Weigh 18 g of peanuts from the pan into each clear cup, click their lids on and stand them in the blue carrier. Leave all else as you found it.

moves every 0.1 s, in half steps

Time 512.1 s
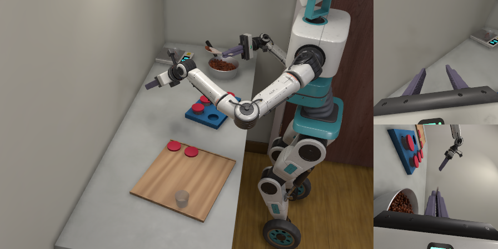C539 R544738680415505448483403518003e656761671 L462733604446563556572500569067e551708515

R404478528491518492500e423492506
R404488528491518492500e430490510
R404498528491518492500e447488526
R405506530491518492500e449486525
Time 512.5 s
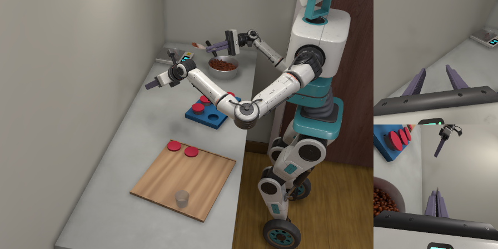C539 R523734686409507459480406527003e641759675 L462733604446563556572500569067e551708515

R407512531491516492500e439482512
R407512531491516492500e434478501
R407510531489516491500
R415508531486516489500
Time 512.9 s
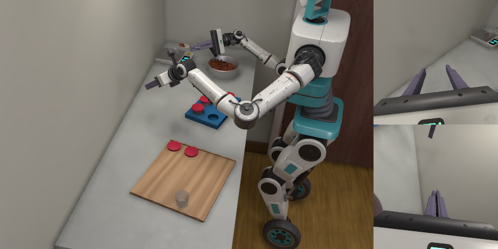C539 R502736693406510468479409536003e626754677 L462733604446563556572500569067e551708515

R439500528478512483500
R464492527467506480500
R479488527462502478500
R483484528462500478500
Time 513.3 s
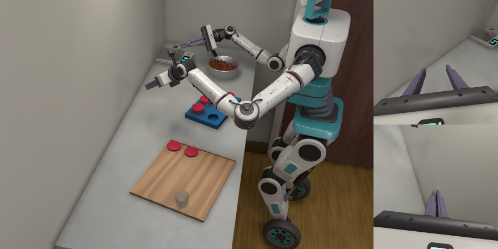C539 R492734699406516470469423557003e616748680 L462733604446563556572500569067e551708515

R486480529462500478500
R486478529465500479500
R485476527468500482500
R485478527470502484500
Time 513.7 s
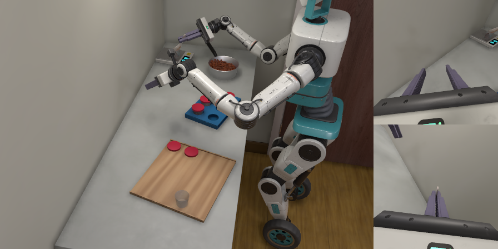C539 R489730705409521466460444573003e608740687 L462733604446563556572500569067e551708515

R485480527472502483500
R484480530472500483500
R484480530473500485500
R484482530473500485500
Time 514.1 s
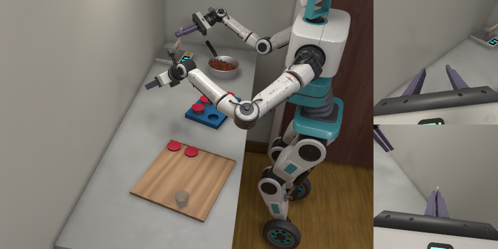C539 R485725712412525460454470583003e602731694 L462733604446563556572500569067e551708515

R484486530473500485500
R484488532473502485500
R485490527477502486500
R488494522482500489500
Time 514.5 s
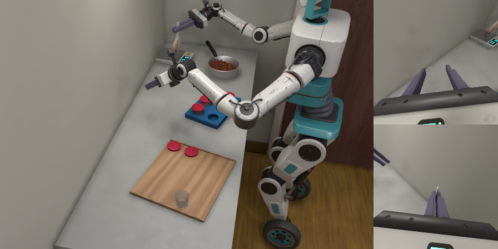C539 R482722718415526455452493587003e597719702 L462733604446563556572500569067e551708515

R492496515488500493500
R496498509493502496500
hold
R500500500500500500500
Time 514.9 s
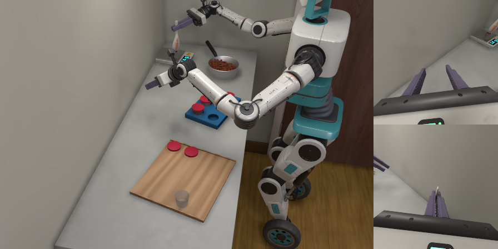C539 R481722720415526454452500588003e596714705 L462733604446563556572500569067e551708515

R500502500
hold
R500498500
R503490495505500503500
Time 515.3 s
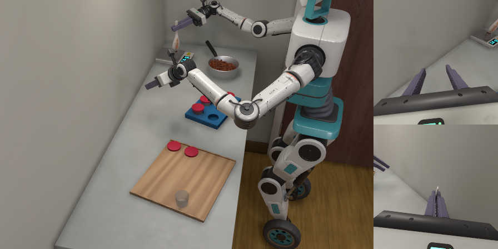C539 R481722720415526453452500588003e596714705 L462733604446563556572500569067e551708515

R507480488509498504500
R522468475513496509500e504536472
R541462463518494511500e512554461
R571478450516490512500
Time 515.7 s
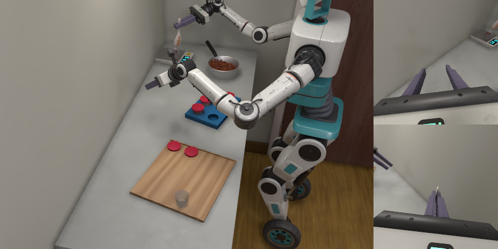C539 R486716715415526455451488586003e597722699 L462733604446563556572500569067e551708515

R598492442511484509500
R610504441509482508500
R614506440509480508500e549564469
R614508440509480508500e547556468
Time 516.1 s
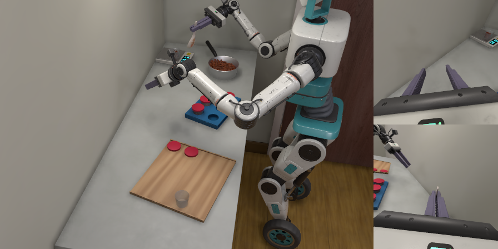C539 R509715703418524448443478579003e608738692 L462733604446563556572500569067e551708515

R614508442509480508500e548550473
R613508444509480508500e567550495
R613508444508480506500e591548519
R615510444506478507500e598544523
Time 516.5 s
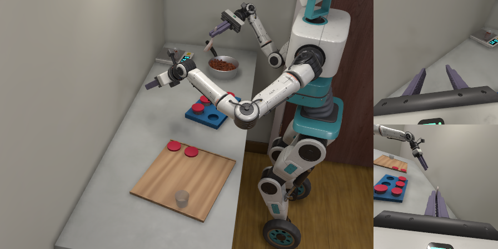C539 R530717692423524441436470571003e623750690 L462733604447563556572500569067e551708515

R615510444507478508500e598536515
R614510448506480507500e603528518
R609514458506482505500e598520513
R583530499499486498500e584506523
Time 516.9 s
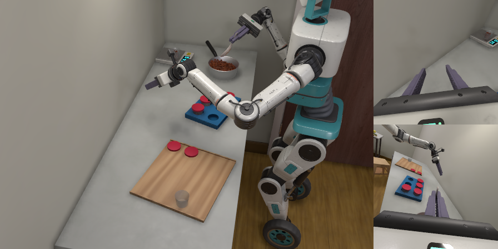C539 R558719680431524432428463559003e645757693 L462733604446563556572500569067e551708515

R552546537493490492500e568494534
R526558545491494490500
R509562531494498493500
R502562514
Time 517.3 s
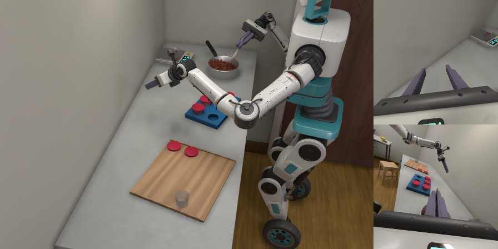C539 R565731687436524427424470557003e656756696 L462733604446563556572500569067e551708515

R497558505502502499500
R492546502505502503500
R488532503506500507500
R482520503510500512500
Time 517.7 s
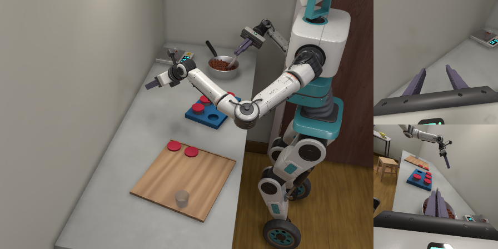C539 R564741688435524428425466557003e659758693 L462733604446563556572500569067e551708515

R478512504513502515500
R478510504515502514500
R478508504513500515500e485502492
R478496509508498506500e473498508
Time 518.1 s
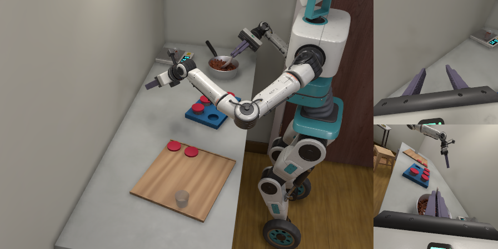C539 R560744689432524430429454553003e657758691 L462733604446563556572500569067e551708515

R478486511502494493500
R483470507499488484500
R488458501502484479500e459464574
R500456492510482485500e474460576
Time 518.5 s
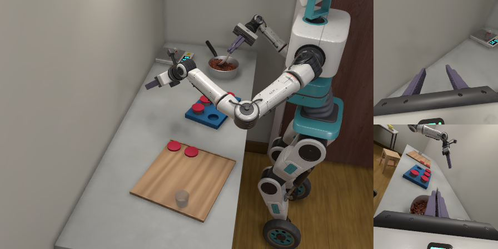C539 R555738690441531425421459546003e648753702 L462733604446563556572500569067e551708515

R513464482513482496500e489470549
R524484476518492518500e522504498 L500500500
R530506473520502540500
R533522470519506551500
